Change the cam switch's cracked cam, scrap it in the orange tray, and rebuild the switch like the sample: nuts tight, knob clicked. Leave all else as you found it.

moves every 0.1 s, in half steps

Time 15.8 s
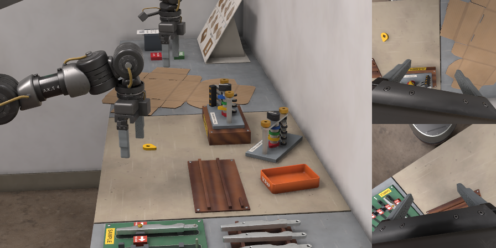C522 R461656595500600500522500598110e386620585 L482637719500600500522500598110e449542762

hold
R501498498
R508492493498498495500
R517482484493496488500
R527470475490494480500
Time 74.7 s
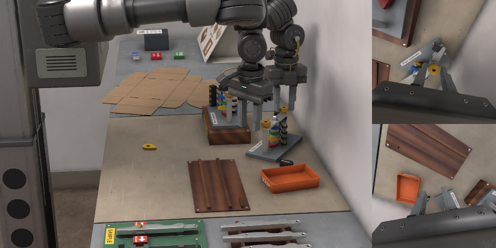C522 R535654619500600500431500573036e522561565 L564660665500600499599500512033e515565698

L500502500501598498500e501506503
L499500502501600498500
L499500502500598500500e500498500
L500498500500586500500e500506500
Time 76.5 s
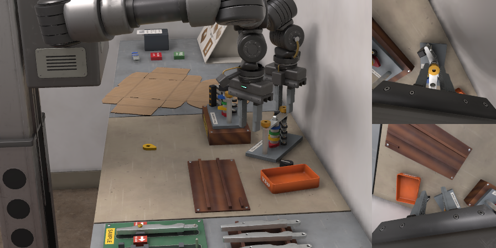C522 R535654619500600500431500573036e522561565 L564660666501600500578500437026e515567698

L500500500499410502500
L500500500500402500500
L500500500500400500500
L500500500497402501500
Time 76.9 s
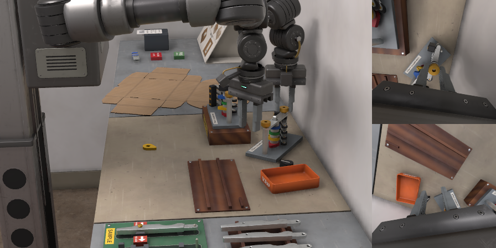C522 R535654619500600500431500573036e522561565 L564660666500600500600500502026e516572698

L500500500498402499500e502506505
L500500500500402500500e499496497
L500500500497402501500e501496503
L500500500498400499500e499500506
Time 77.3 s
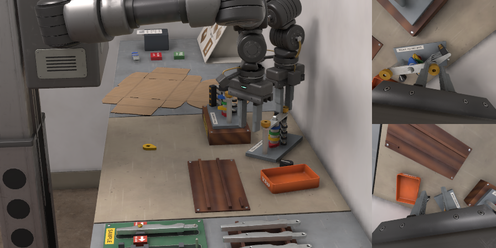C522 R534654619500600500431500573036e522561565 L564660666500600500573500568026e516572699

L500500500498400499500e502498505
L500500500498400499500
L500500500498402499500e502504505
L500498500498402499500
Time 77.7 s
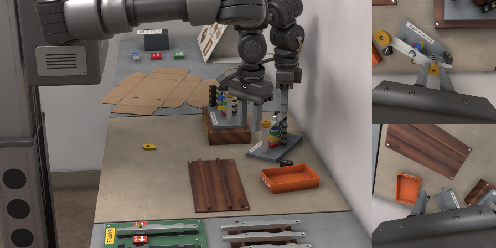C522 R535654619500600500431500573036e522561565 L564660666500600501509499600026e516573698

L502498501498404499500
L502496501498414499500
L502496501498434499500
L502494501498462499500
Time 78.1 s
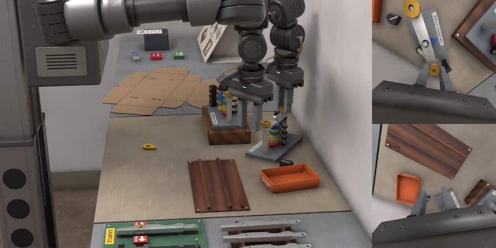C522 R535654619500600500431500573036e522561565 L564660666500600500450500587026e515576698

L502494501498486499500
hold
hold
L500500500500500500500
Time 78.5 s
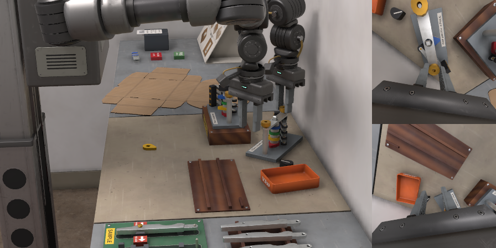C522 R535654619500600500431500573036e522561565 L564660666500600500444500583026e515576698

hold
hold
hold
L499500502500500500510
L499500502500500500507
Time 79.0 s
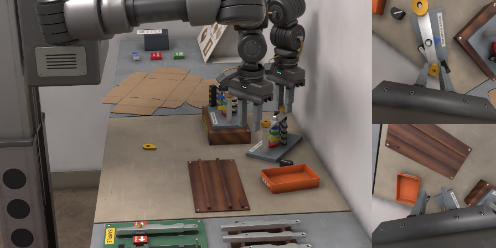C522 R535654619500600500431500573036e522561565 L564660666500600500444500583026e515576698

hold
hold
L498498499500508500500
L501496498499530497500
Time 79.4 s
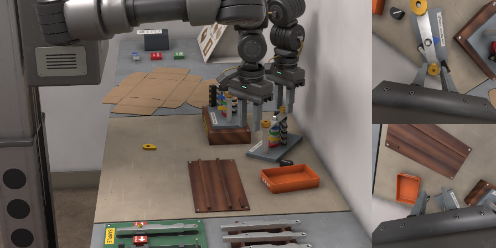C522 R535654619500600500431500573036e522561565 L564660666499600500446500584033e515576698

L501496498499554497500
L500498500500578500500
L499500502502592501500e498474495
L500500500500598500500
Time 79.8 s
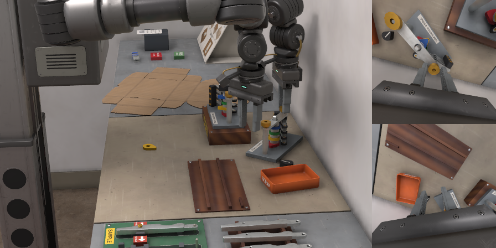C522 R535654619500600500431500573036e522561565 L564660666500600500495500600033e516573699

L500500500500600500500
L500500500500598500500
L500500500500598500500
L500500500500598500500
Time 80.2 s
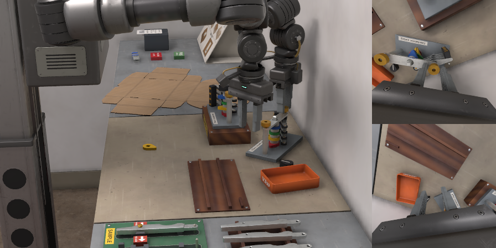C522 R535654619500600500431500573036e522561565 L564660666500600500563500578033e515569698

L500500500500600500500
L500498500500600500500
L499500502500598500500e500488500
L499500502500598500500e500494500
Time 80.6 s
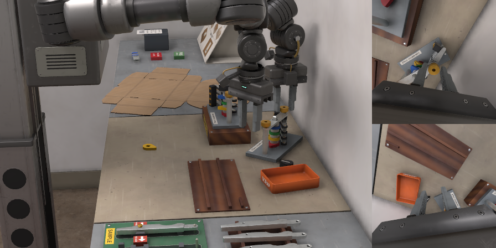C522 R535654619500600500431500573036e522561565 L564660666500600500599500515033e515566697

L499500502501600498500e499498502
L500500500501598498500e501500503
L498500499500594500500e501504503
L500500500500578500500
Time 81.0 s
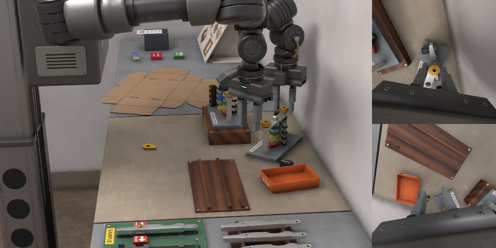C522 R535654619500600500431500573036e522561565 L564660666500600500584500446033e515565698

L500500500500558500500e500500500
L500500500500532500500
L500500500
hold
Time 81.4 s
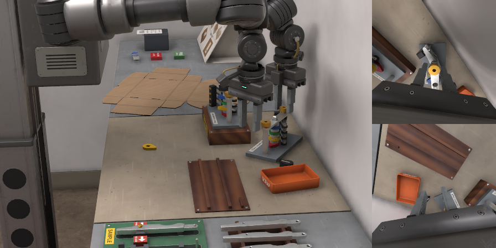C522 R535654619500600500431500573036e522561565 L564660666500600500567500426033e515566698

hold
L500500500500500500487
hold
hold
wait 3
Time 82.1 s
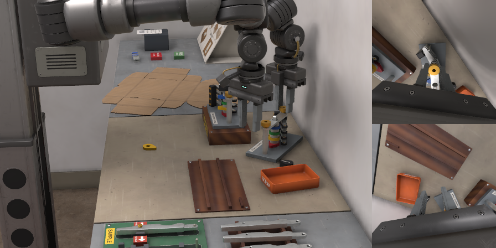C522 R535654619500600500431500573036e522561565 L564660666500600500567500425026e515566698

L500500500500492500500
L500500500500470500490
L500500500500446500500
L500500500500424500500
